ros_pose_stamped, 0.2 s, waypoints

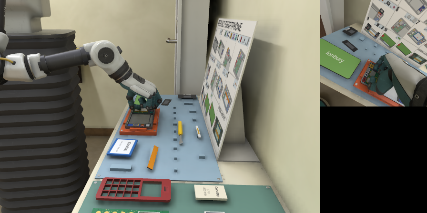R 414 -323 840, 2 20 -98, 99 -13 0, 11, tips 17 28 107, 18 65 107, 7 44 73, -10 42 62, -21 39 58. Base. Camera 361 -1104 1132, 12 93 -34, 99 -13 0
pose: {position: {x: 0.4142, y: -0.3229, z: 0.8396}, orientation: {x: -0.747, y: -0.657, z: -0.077, w: 0.068}}
gripper: {position: 0.0111}
thumb: {thumb_x: 0.0170, thumb_y: 0.0284, thumb_z: 0.1067}
index: {index_x: 0.0176, index_y: 0.0654, index_z: 0.1075}
middle: {middle_x: 0.0066, middle_y: 0.0436, middle_z: 0.0731}
ring: {ring_x: -0.0102, ring_y: 0.0417, ring_z: 0.0622}
little: {little_x: -0.0213, little_y: 0.0390, little_z: 0.0581}
base: {forward: 0.0000, left: 0.0000, turn_left: 0.000}

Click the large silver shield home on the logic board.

gripper: {position: 0.0115}
thumb: {thumb_x: 0.0169, thumb_y: 0.0286, thumb_z: 0.1066}
index: {index_x: 0.0176, index_y: 0.0654, index_z: 0.1074}
middle: {middle_x: 0.0066, middle_y: 0.0437, middle_z: 0.0740}
ring: {ring_x: -0.0102, ring_y: 0.0417, ring_z: 0.0642}
little: {little_x: -0.0208, little_y: 0.0392, little_z: 0.0592}
